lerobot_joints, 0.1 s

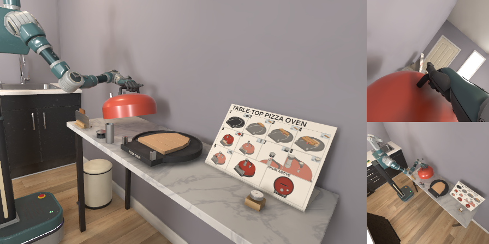R joints 28 28 -27 83 -39 -107 90, 558 -417 1069, 8 -58 -81, 4 -81 59, 0, tips 54 100 78, 22 52 81, 5 53 82, -12 50 79, -29 48 76. Torso joints 906. Base. Camera -204 -1534 1284, 72 65 -26, 69 -72 9
{"j1.pos": 27.6, "j2.pos": 28.1, "j3.pos": -27.4, "j4.pos": 83.2, "j5.pos": -38.5, "j6.pos": -106.8, "j7.pos": 90.1, "grip.pos": 0, "thumb_x.pos": 54.3, "thumb_y.pos": 100.0, "thumb_z.pos": 77.9, "index_x.pos": 22.0, "index_y.pos": 51.5, "index_z.pos": 81.3, "middle_x.pos": 5.0, "middle_y.pos": 52.8, "middle_z.pos": 81.8, "ring_x.pos": -11.8, "ring_y.pos": 49.5, "ring_z.pos": 78.9, "little_x.pos": -28.9, "little_y.pos": 47.8, "little_z.pos": 75.9, "t1.pos": 905.6, "forward.pos": 0.0, "left.pos": 0.0, "turn_left.pos": 0.0}

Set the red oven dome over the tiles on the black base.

{"j1.pos": 28.4, "j2.pos": 28.4, "j3.pos": -26.4, "j4.pos": 85.8, "j5.pos": -38.5, "j6.pos": -108.5, "j7.pos": 86.4, "grip.pos": 0, "thumb_x.pos": 54.4, "thumb_y.pos": 99.8, "thumb_z.pos": 77.7, "index_x.pos": 22.1, "index_y.pos": 51.7, "index_z.pos": 80.2, "middle_x.pos": 5.0, "middle_y.pos": 53.1, "middle_z.pos": 81.7, "ring_x.pos": -11.9, "ring_y.pos": 50.2, "ring_z.pos": 78.4, "little_x.pos": -29.0, "little_y.pos": 48.0, "little_z.pos": 74.3, "t1.pos": 905.8, "forward.pos": 0.0, "left.pos": -0.1, "turn_left.pos": 0.0}
